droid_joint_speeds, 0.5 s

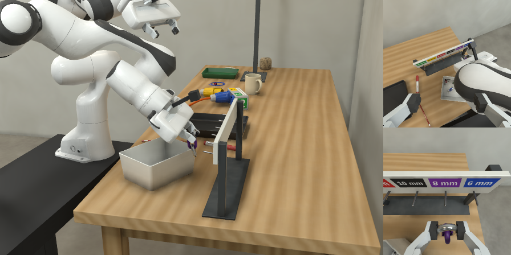R joints 86 40 -34 97 128 -28 -78, 540 80 195, 78 7 -62, 9 -100 0, 26. L joints 40 -66 -19 160 -32 41 21, 400 250 446, 66 -24 -71, -34 -94 0, 80. Camera 891 -997 639, -29 89 -35, 95 31 -1

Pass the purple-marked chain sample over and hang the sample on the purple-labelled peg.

[-0.08, 0.08, 0.04, -0.08, -0.01, 0.02, 0.00, 1.00, 0.00, 0.00, 0.00, 0.00, 0.00, 0.00, 0.00, 0.00]
